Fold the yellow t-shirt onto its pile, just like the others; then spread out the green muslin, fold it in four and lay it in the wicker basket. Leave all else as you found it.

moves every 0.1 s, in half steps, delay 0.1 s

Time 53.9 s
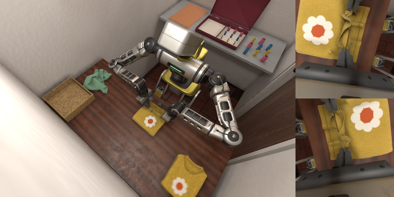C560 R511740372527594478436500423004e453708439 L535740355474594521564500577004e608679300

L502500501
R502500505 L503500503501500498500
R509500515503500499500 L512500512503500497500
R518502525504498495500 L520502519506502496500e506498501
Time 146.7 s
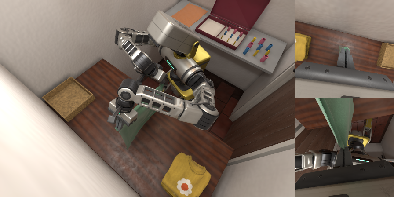C560 R527659366549585518430526566002e474635421 L475659304476593472423500564002e556627306

R500500500
hold
L500500500
hold
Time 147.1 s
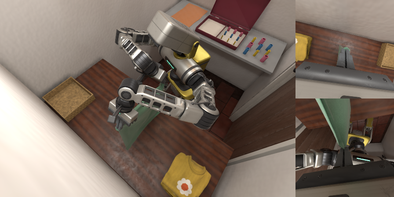C560 R528658366549585517430527566002e475634420 L476658304476593471423500564002e557627306

L500500500
hold
hold
hold
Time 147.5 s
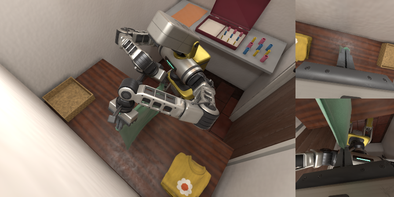C560 R528658366549585517430527566002e475634420 L476658304476593471423500564002e557627306

hold
hold
hold
hold
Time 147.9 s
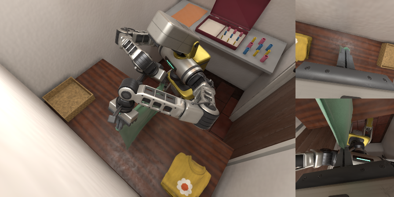C560 R528658366549585517430527566002e475634420 L476658304476593471423500564002e557627306

hold
hold
hold
hold
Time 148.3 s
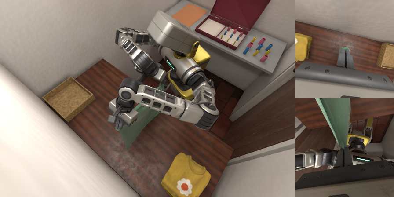C560 R528658366549585517430527566002e475634420 L476658304476593471423500564002e557627306

hold
hold
hold
hold
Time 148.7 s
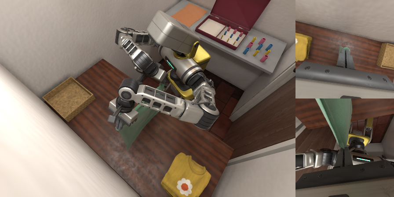C560 R528658366549585517430527566002e475634420 L476658304476593471423500564002e557627306

hold
hold
hold
hold
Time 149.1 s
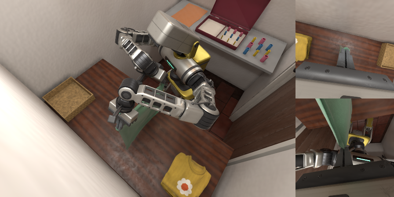C560 R528658366549585517430527566002e475634420 L476658304476593471423500564002e557627306

hold
hold
hold
hold
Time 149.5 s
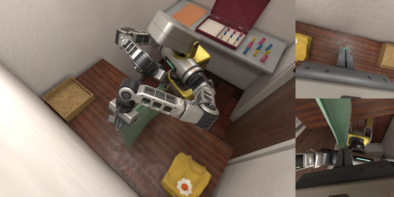C560 R528658366549585517430527566002e475634420 L476658304476593471423500564002e557627306

hold
R490514513501500503500 L490514513
R478528526499500506500 L480530526
R473534532499500506500 L473536532e478500510
R472538534499500506500 L472536534
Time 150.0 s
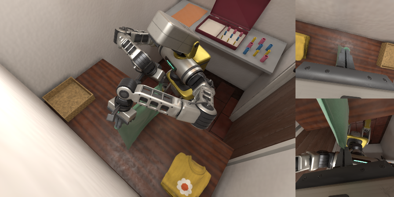C560 R525661369547586517429525566002e473636423 L474661307476593471423500564002e555627306

R469546537498500506500 L469544537499502502500
R461554540498500506500 L461556540501502503500
R458560543498500506500e464526554 L459560541500502504500
R458560543496500505500e468526556 L458560543500502504500
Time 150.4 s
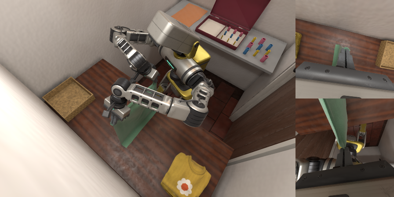C560 R517673378543589516428523566002e465640432 L465673316475593472423499564002e548629308

R460560542496500505500e469528557 L460560544500500504500
R458560543498500506500 L458560543500500504500
R458560543498500506500 L458560543
R460560542496500505500 L460560542503502503500
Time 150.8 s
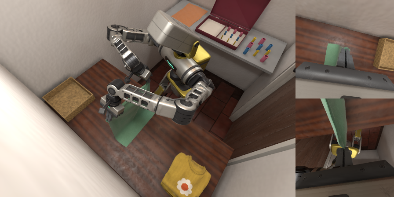C560 R508686387539591513427522565002e459646444 L456686325472592472423497564002e539633312

R460560544496500505500 L460560542502502505500
R458560543498502506500 L459560541
R458558543497502507500 L458560543500500504500
R458560543497500507500 L458560543500500504500
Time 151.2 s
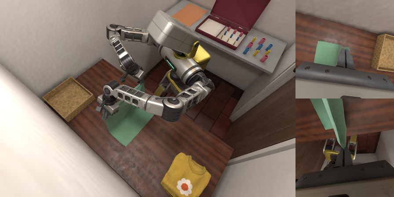C560 R499699397536593510427521565002e455654457 L448699334470591473424495565002e530639317

R460560542496500505500 L460560544500502504500
R460560542496500505500 L460560544502502505500
R458558543498500506500 L459560541
R458560543498500506500e508522558 L459558541500502504500
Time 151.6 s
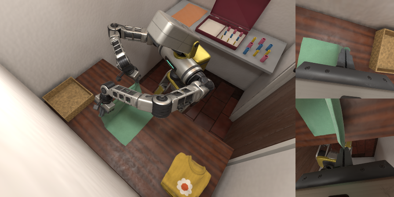C560 R491712406532594508426520565002e454661470 L439712344467591474424492565002e521647325

R458560543496500505500e512518559 L458558543500502504500
R460558542495500507500 L460560544500500504500
R460558542497502507500 L460560544500500504500
R458560543498502506500 L458558543500502504500
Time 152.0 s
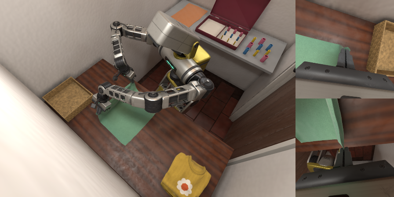C560 R482725415528596505426519564002e457666482 L430725353465590474425490565002e513657335

R458560543496500505500 L458560543502502505500
R459558541496500505500 L460558542
R466546533498500504500 L467544532499500506500
R475532524 L473528523499502506500
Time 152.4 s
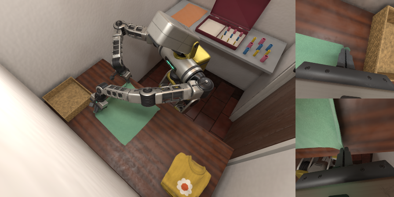C560 R474737423525597502425518564002e461671493 L422737361463590475426487566002e508669350

R480522517 L478520517502502505500
R480520516 L478514521501502507500
R486516513 L483512514e505538535
R492508508 L494510504
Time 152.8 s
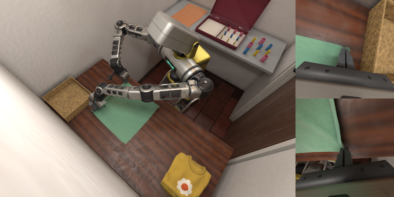C560 R468743428525597503425517564002e462673496 L416742366458588476427484567002e507676360

R497502501 L501508494500498500500
hold
hold
hold
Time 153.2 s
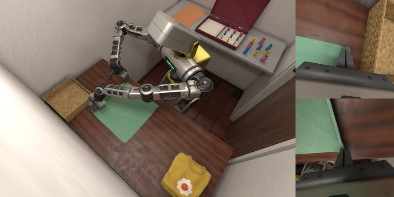C560 R468744429525597503425517564002e463673497 L416743366458588476427483566002e508680363

hold
R500498500500500500510 L499498502502500501510
R499498502500500500518 L499496502503502503518
R497498501 L497496501503502503500
R497498503 L497498501503502503500
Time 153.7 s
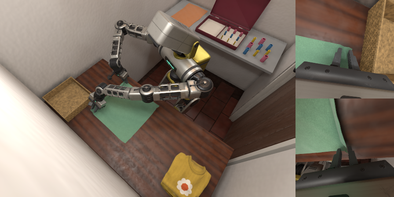C560 R468744429525597503425517564020e463673497 L416743367457587477427482566020e508680361

R486498512501500503500 L488498512506502507500
R476498520503500503504 L479496519506502511504
R470500524503500503500 L476498525506502511500e503520528
R471500522503500503505 L479498524506502511505e504522521
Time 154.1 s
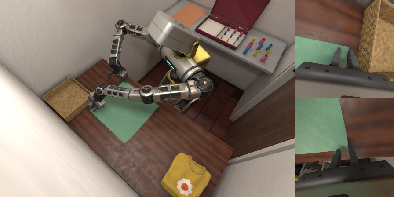C560 R465743431523597503425516564024e464673498 L413742368452586481429476567024e508680361

R483484514503500503500 L490488513
R495460502503500503505 L499464506501502498505
R502444494503500503500 L508450501501500494500
R506442492503500503500 L513448501501500494500
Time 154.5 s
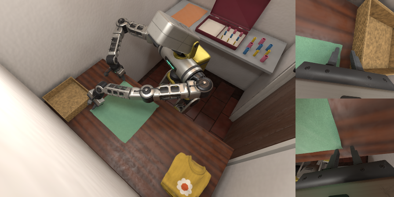C560 R461739434521598505425513564034e465671500 L411738372449584483431472567034e508681362

R507456494 L529460484501500492500
R508474497502498501500e497486497 L550474460503500488500
R506482496e497488497 L566484441504498486500
R506484496502500501500e497492497 L575486436504500486500
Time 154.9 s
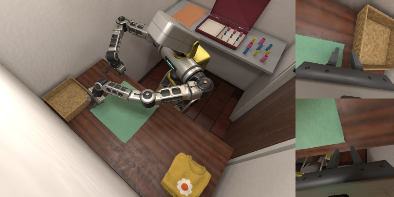C560 R462730433519598507424510564034e464668500 L417729368454588484429475566034e509676349

R508484497 L578486433504500484500
R508484497 L577484433503500484500
R508484497 L577484433503500484500
R505482498501500503500 L578486433503500484500
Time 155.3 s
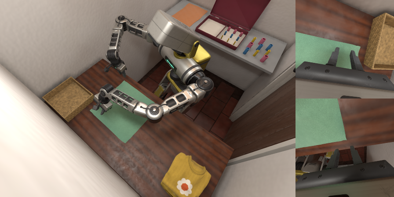C560 R464726432519598507424510564034e464666499 L433726354463592486427481566034e516674327

R505482498 L578486433503498484500
R508482497 L578484433504498484500
R508484497 L578484433505500483500
R508484497502500501500 L578484433503500482500
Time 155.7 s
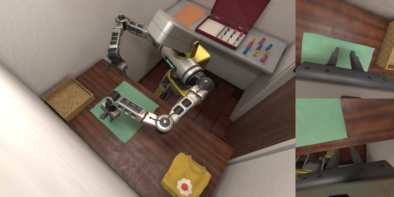C560 R465722431517598508424508564034e464665499 L450722340473596488425487565034e528672312

R505484498 L577484433503500484500
R505482498 L577484433503500484500
R508482497 L578484433503498484500
R508482497 L578484435504498484500
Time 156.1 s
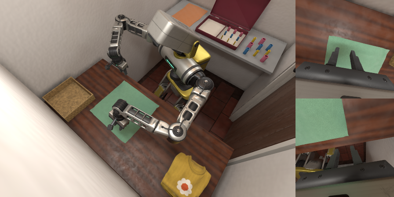C560 R466718431517598508424508564034e463664498 L467718326485598490424495565034e540670301

R505486498502500501500 L562486446504500486500
L531492472
hold
hold
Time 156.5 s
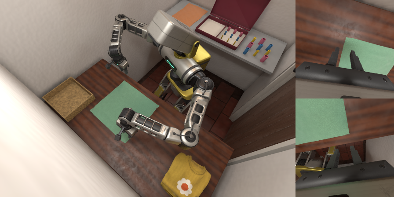C560 R468716430516598509424507564034e463663497 L479716315493599492423500564034e550669296

hold
R528508475 L498508499
R553516451503498499500e474492443 L496516500
R564518442505498498500e469492424 L494522499499500502500
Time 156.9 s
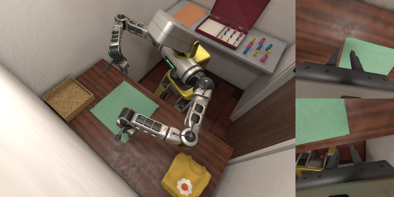C560 R470716429517598509424507565034e462663496 L479716315493599492423500564034e550669296

R562518442507500499500e470500422 L492520499
R563518444 L493516501
R563520444504500500500 L494518499
R564518442505500498500 L494518499497500501500
